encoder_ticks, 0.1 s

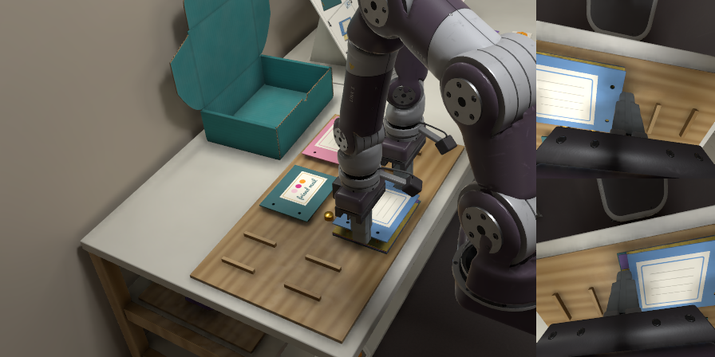R joints -21 21 32 118 -2 10 23, 322 -89 48, -1 -1 -100, 0 100 -1, 0. L joints -25 19 38 111 -2 14 27, 331 68 47, -1 1 -100, 0 100 1, 0. Torso joints 694. Base. Camera -53 789 862, 48 -61 -63, -83 -54 -11
1806,2285,2415,3388,2026,2158,2312,0,1768,2261,2476,3306,2022,2204,2355,0,694,0,0,2048

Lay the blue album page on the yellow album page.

1807,2289,2412,3381,2071,2156,2254,0,1765,2263,2473,3303,2048,2202,2339,0,694,0,0,2048
